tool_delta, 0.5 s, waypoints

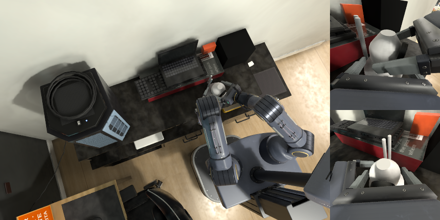R 314 1362 438, -67 56 49, 59 0 80, 96. L 307 1395 423, 39 39 83, 90 0 -43, 110. Camera 1440, -1 97 22, 100 1 0

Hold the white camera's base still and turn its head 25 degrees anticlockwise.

R500500500500500500474 L500500499500500500476
